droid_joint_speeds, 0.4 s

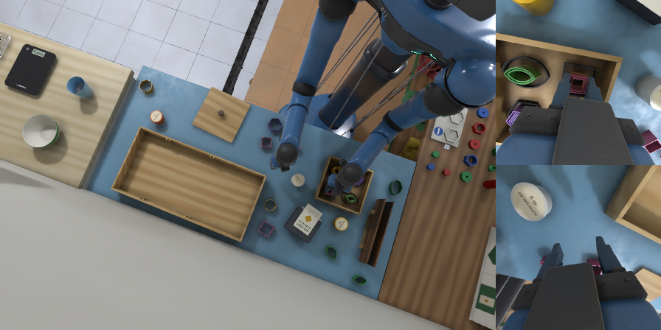R joints -29 18 96 0 -112 -30, 485 6 87, 3 2 -100, 86 -51 2, 63. L joints 2 -13 122 -6 -95 21, 396 250 35, 23 11 -97, 42 -91 0, 30. Torso joints 731. Base. Camera 724 44 1371, -11 -10 -99, -72 70 0

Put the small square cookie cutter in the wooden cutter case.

[0.00, 0.00, 0.00, 0.00, 0.00, 0.00, 0.33, 0.00, 0.00, 0.01, 0.00, -0.01, 0.00, 0.55, 0.000, 0.000, 0.000, 0.000]
